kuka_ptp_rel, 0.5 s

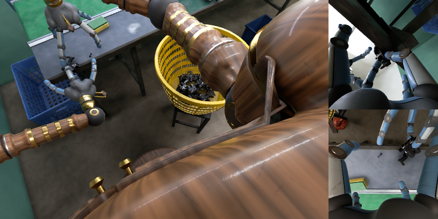R joints 16 75 -69 72 68 -104 5, 802 -30 837, 1 0 -100, 70 72 1, 171, tips 0 -95 179, 146 0 158, 0 96 179, -146 0 157. L joints 37 66 -126 113 -38 -91 110, 732 74 764, 100 0 0, 0 0 -100, 18, tips 0 19 177, 116 0 177, 0 -18 178, -116 0 177. Torso joints 158. Camera 87 -33 1380, 34 -23 -91, -56 -83 0

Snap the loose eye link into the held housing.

R: PTP_REL {A1 1.94, A2 -3.11, A3 -2.67, A4 0.60, A5 -1.80, A6 3.35, A7 -0.98}
R: GRIP(138.4)
R: SET_thumb({thumb_x 0.0, thumb_y 10.8, thumb_z -0.3})
R: SET_middle({middle_x 0.0, middle_y -19.3, middle_z -0.1})
L: GRIP(3.6)
